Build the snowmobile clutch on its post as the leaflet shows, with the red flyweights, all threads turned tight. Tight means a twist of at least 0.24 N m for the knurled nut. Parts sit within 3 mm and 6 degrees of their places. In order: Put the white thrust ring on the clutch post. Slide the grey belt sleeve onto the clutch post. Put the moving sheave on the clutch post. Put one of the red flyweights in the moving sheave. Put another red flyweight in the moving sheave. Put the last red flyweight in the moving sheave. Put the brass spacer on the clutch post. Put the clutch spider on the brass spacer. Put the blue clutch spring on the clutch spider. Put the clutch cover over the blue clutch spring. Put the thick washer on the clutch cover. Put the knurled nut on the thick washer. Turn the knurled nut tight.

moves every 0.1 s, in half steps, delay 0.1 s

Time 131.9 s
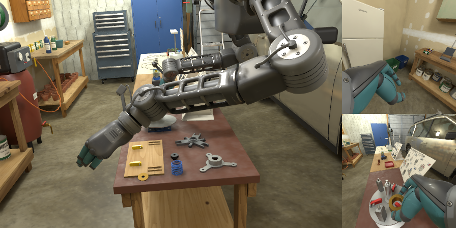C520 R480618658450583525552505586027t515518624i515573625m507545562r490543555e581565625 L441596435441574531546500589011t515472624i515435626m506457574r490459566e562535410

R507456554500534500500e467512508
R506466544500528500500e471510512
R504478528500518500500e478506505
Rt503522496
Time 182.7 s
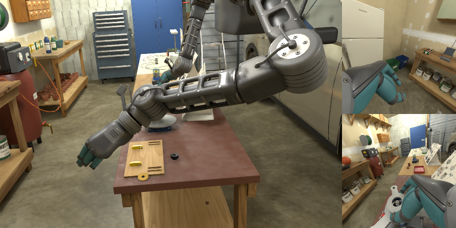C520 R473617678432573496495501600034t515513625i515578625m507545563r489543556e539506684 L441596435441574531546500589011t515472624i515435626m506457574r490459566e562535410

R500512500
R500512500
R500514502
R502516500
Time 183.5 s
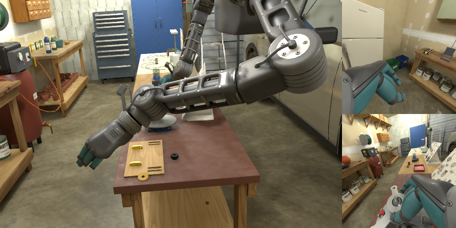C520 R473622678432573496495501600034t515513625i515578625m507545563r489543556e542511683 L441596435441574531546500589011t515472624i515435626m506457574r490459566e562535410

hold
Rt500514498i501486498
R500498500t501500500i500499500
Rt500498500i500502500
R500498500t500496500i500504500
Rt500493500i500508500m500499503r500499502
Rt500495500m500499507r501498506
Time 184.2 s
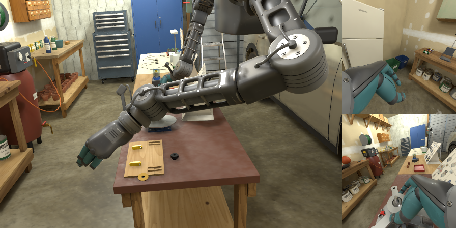C520 R473622678432573496495501600040t515509625i515582626m507545563r489543556e542511683 L441596435441574531546500589011t515472624i515435626m506457574r490459566e562535410

Rt500498500i500503500m500498507r501497507
R500496500m500500506r500499506
R500480500t500501500m500500504r500500504
R500462500
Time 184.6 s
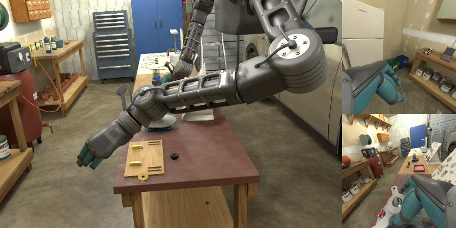C520 R473621678432573496495501600045t515506625i515587626m507544572r490540564e542511683 L441596435441574531546500589011t515472624i515435626m506457574r490459566e562535410

R500452500m500500502
R500450500
R500454500
R498462500
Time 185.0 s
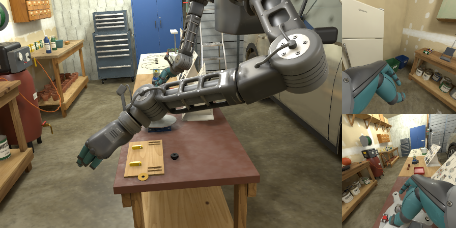C520 R473611678432573496495501600045t515506625i515587626m507544574r490541565e537500684 L441596435441574531546500589011t515472624i515435626m506457574r490459566e562535410

R500478498
hold
hold
hold
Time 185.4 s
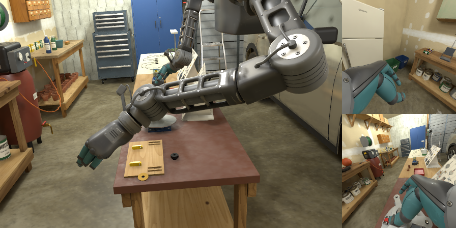C520 R474607678432573496495501600045t515506625i515587626m507544574r490541565e533494684 L441596435441574531546500589011t515472624i515435626m506457574r490459566e562535410

R498490502
R500480500
R498474502e494474497
R500476500e512480500
R500478500e527488502
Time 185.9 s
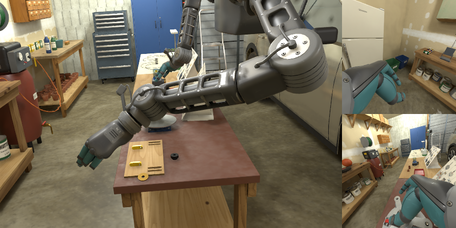C520 R473604678432573496495501600045t515506625i515587626m507544574r490541565e532490684 L441596435441574531546500589011t515472624i515435626m506457574r490459566e562535410

R502482500e533494504
R502482500e533492504
R500482500e529496502
hold
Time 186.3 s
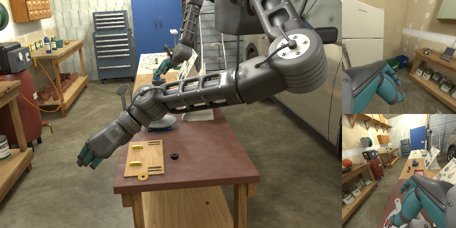C520 R474600678432573495495501600045t515506625i515587626m507544574r490541565e538488684 L441596435441574531546500589011t515472624i515435626m506457574r490459566e562535410

R500498500
hold
hold
B500500499
B500498493
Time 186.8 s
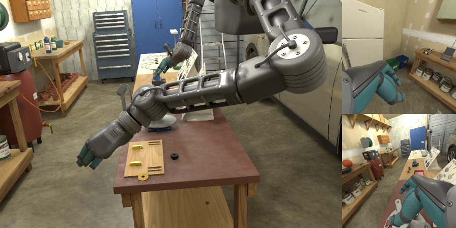C520 R473599678432573495495501600045t515506625i515587626m507544574r490541566e540488685 L441596435441574531546500589011t515472624i515435626m506457574r490459566e562535410

B500496483
B500493471
B500490461
B500488451
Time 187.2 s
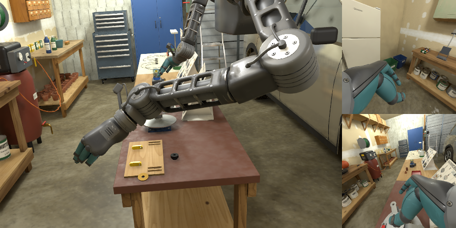C520 R479599683432573498499501600045t515506625i515587626m507544574r490541566e546488687 L437596442442574533550500587011t515472624i515435626m506457574r490459566e556535411

B500486442
B501484434
B503481428
B504480423
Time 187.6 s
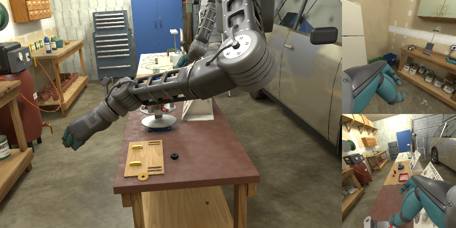C520 R502599699433573509515501599045t515506625i515587626m507544574r490541566e569488693 L422596468448574542563500578011t515472624i515435626m506457574r490459566e535535419

B505479419
B506479416
B508480416
B509481417
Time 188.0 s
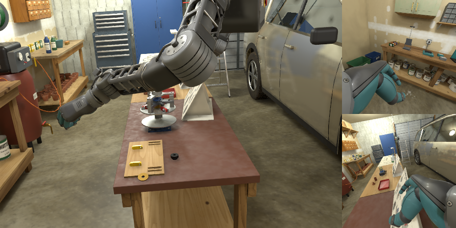C520 R537599718436573524537501593045t515506625i515587626m507544574r490541566e601488696 L407596511459574553579500561011t515472624i515435626m506457574r490459566e506535437

B509481419
B510482423
R502500500502500500500 B511485428
B510487435
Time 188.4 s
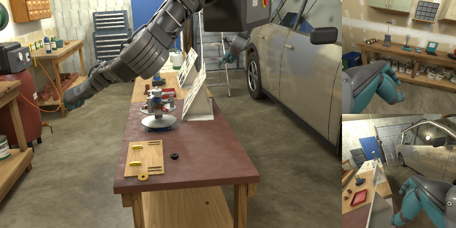C520 R575599727444573538557501582045t515506625i515587626m507544574r490541566e631488692 L400596556472574561591500541011t515472624i515435626m506457574r490459566e479535462

B509489443
B508492452
B506494461
B504495472
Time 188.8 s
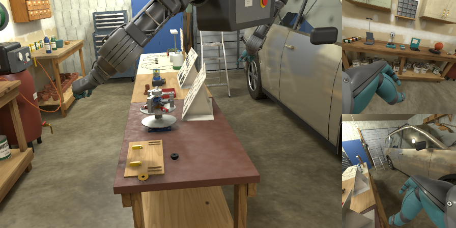C520 R600599729451573548570501571045t515506625i515587626m507544574r490541566e650488684 L399596590483574565597500526011t515472624i515435626m506457574r490459566e462535483

B503497483
R498500500
hold
hold
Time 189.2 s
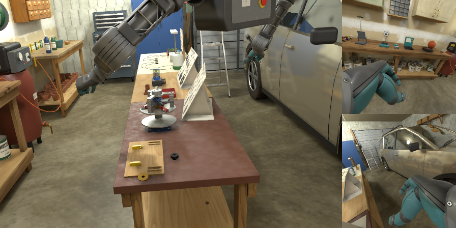C520 R609599728454573550574501567045t515506625i515587626m507544574r490541566e656488680 L400596601487574565598500520011t515472624i515435626m506457574r490459566e456535490

hold
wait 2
Li499499500
Lt500506502i499492502
Lt500519503i499478502
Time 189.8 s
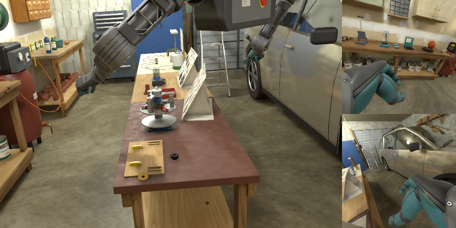C520 R609599728454573550574501567045t515506625i515587626m507544574r490541566e656488680 L401596600487574566598500520011t515472624i515435626m506457574r490459566e457535490

Lt500531500i500468499
Lt501532497i501470496
hold
hold
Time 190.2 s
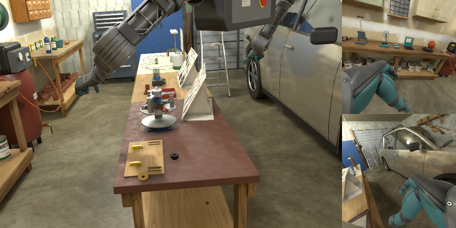C520 R609599728454573550574501567045t515506625i515587626m507544574r490541566e656488680 L401596600487574565598500520058t515502625i515401626m506456574r490459566e457535490

hold
hold
Le506506499
Le524526499
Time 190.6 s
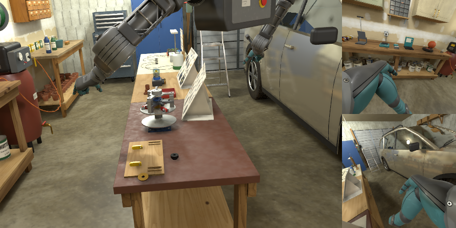C520 R609599728454573550574501567045t515506625i515587626m507544574r490541566e656488680 L401596600487574565598500520071t516511623i516394624m506456574r490459566e457535490

Le542546500
Le553556505
Le558558508
Le560558514
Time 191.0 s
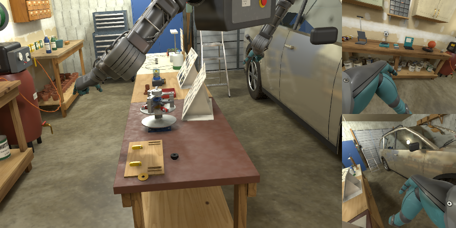C520 R609599728454573550574501567045t515506625i515587626m507544574r490541566e656488680 L401596600487574566598500520071t515512623i516394624m506456574r490459566e464543490

L500502498e561558520
Le562556524
Le563554530
Le564552538
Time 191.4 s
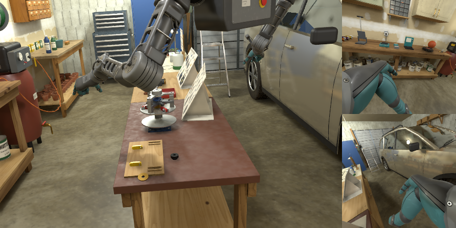C520 R609599728454573550574501567045t515506625i515587626m507544574r490541566e656488680 L400596600487574566598500520071t515512623i516394624m506456574r490459566e476554494

L502500500e562550542
L502502500e561546546
Le560542553
L500500500e558538559
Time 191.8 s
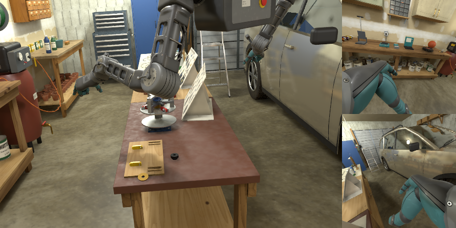C520 R609599728454573550574501567045t515506625i515587626m507544574r490541566e656488680 L401596600487574566598500520071t515512623i516394624m506456574r490459566e489564502

Le554534559
hold
Re507504493 L500500500
Le505502507
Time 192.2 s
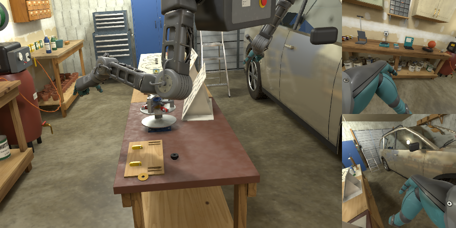C520 R609599728454573550574500567045t515506625i515587626m507544574r490541566e656488680 L401596600487574566598500520071t515512623i516394624m506456574r490459566e499571512

Re511510488
hold
Re513504488
hold
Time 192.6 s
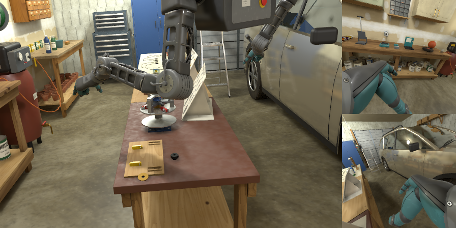C520 R609599728454573550574500567045t515506625i515587626m507544574r490541566e658489678 L401596600487574566598500520071t515512623i516394624m506456574r490459566e499571513

Re511510488
hold
R500500500e511510488
Re512508486
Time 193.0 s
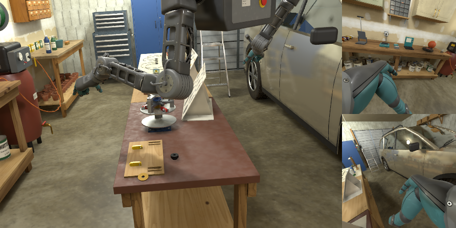C520 R609599728454573550574500567045t515506625i515587626m507544574r490541566e660491676 L401596600487574566598500520071t515512623i516394624m506456574r490459566e499571513

hold
Re513508488 L500500500
Re512510486
R500500500e514512484
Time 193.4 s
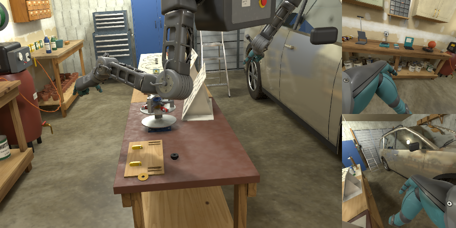C520 R609599728454573550574500567045t515506625i515587626m507544574r490541566e662492674 L401596600487574566598500520071t515512623i516394624m506456574r490459566e499571513

R490502499500498500500e509510493 L507508493t499492501i499509502
R462498503500492500500e495510507 L521524477498500500500t499489501i499511502
R434498507500484500500 L539542458496502501500t500487500i500513500
R413496512500478500500 L551558447496504501500t500489495i500511494
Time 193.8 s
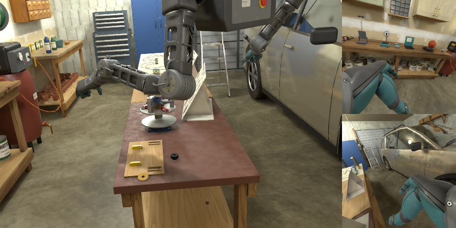C520 R604599728452573549571500570045t515506625i515587626m507544574r490541566e663495672 L403599597487575565598500520057t515502624i515405626m506456574r490459566e501571511

R413498512500478498500 L551558447t500489489i500511488
R438498506500484498500 L535540463498502500500t501488484i501511484
R466498505500490500500 L519520479t501492493i500502497
R480498503500494500500e503510496 L512512486t499496499i500504497m501500498r500500498e507494493
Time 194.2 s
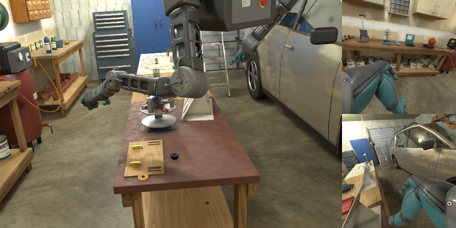C520 R589598730447573542562500579045t515506625i515587626m507544574r490541566e658498679 L412609588488576564598501518033t516486611i516421611m506456574r490459566e512567503

R480500503500494500500e507518489 L512514486t499500498i500500499m501500500r500501500e506490485
R476500501500494502500e505518493 L512516486498502498500t500498497i501503497m500500499r500500499e504490485
R474502499500494502500 L510514487t501495497i501505499m500500497r500500497e507492489
R476500501500494500500 L513514488t501493499i501507499e511494490
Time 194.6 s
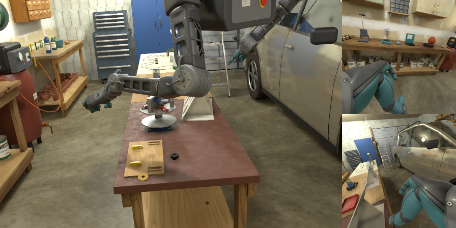C520 R585598730444573540558500581045t515506625i515587626m507544574r490541566e659500678 L414612585489577563599501517029t516483609i516423611m506456573r490460565e514566501

R480500503500494500500 L513514488t500502498i500498497m500500502r500500502
R480498503500494500500 L513514488t500504498i500496497
R484498502 L521524475498502500500
R492500501500498500500 L541546456496504501500
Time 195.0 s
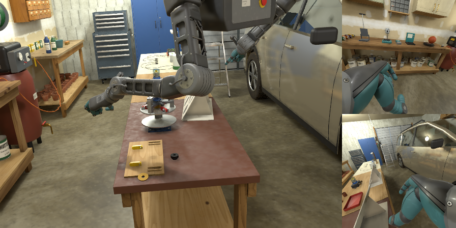C520 R580598730443573538555500584045t515506625i515587626m507544574r490541566e656501680 L417615583489577563599501517028t516483607i516423608m506456574r490460566e516564499

L544548454
L527528474
hold
hold
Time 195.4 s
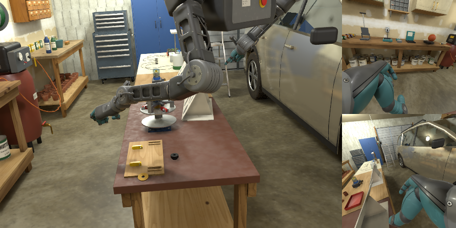C520 R580598730443573537554500584045t515506625i515587626m507544574r490541566e656501681 L424622576490578562599501515029t516484607i516423607m506456574r490459566e522561495

hold
L518520481498502500500
L537540461
L555560442496504501500
